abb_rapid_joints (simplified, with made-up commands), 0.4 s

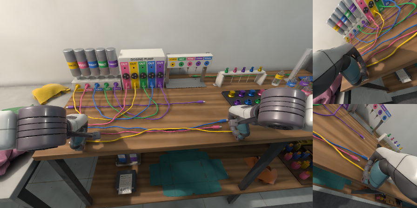R joints 131 77 -106 136 45 -76 71, 609 -347 808, -2 -15 -99, 99 -13 0, 0, tips 25 51 132, 28 65 134, 9 54 85. L joints 132 63 -108 139 41 -85 86, 609 238 809, 4 16 -99, -99 -12 -6, 0, tips 25 -50 133, 28 -65 134, 9 -53 86. Torso joints 286. Base. Head -5 38. Camera 263 -7 1247, 78 -6 -62, -8 -100 0
T_ROB_R: MoveAbsJ [131.4,77.5,-105.6,135.6,45.1,-76.1,70.6], v10, fine, tool0;
T_ROB_R: g_MoveTo 0.0;
T_ROB_R: Set_thumb [25.1,51.2,132.4];
T_ROB_R: Set_index [28.0,65.5,133.7];
T_ROB_R: Set_middle [8.8,53.7,85.3];
T_ROB_L: MoveAbsJ [132.2,63.0,-108.0,138.9,41.3,-84.9,86.3], v10, fine, tool0;
T_ROB_L: g_MoveTo 0.0;
T_ROB_L: Set_thumb [25.4,-50.5,132.5];
T_ROB_L: Set_index [27.9,-65.4,134.1];
T_ROB_L: Set_middle [8.7,-53.5,86.1];
Set_torso [285.9];
Set_base [0.0,0.0,0.0];
Set_head [-4.6,38.2];

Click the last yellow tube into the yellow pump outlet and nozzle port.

T_ROB_R: MoveAbsJ [138.0,78.6,-103.9,136.7,52.7,-75.0,61.0], v150, fine, tool0;
T_ROB_R: Set_thumb [26.1,62.1,126.8];
T_ROB_R: Set_index [30.1,56.5,129.0];
T_ROB_R: Set_middle [8.8,53.8,78.7];
T_ROB_L: MoveAbsJ [138.4,63.9,-105.0,139.6,50.3,-82.8,76.9], v150, fine, tool0;
T_ROB_L: Set_thumb [26.6,-61.3,126.6];
T_ROB_L: Set_index [30.2,-55.5,129.3];
T_ROB_L: Set_middle [8.7,-53.6,79.7];
Set_base [0.2,0.0,0.0];
Set_head [-4.5,38.2];
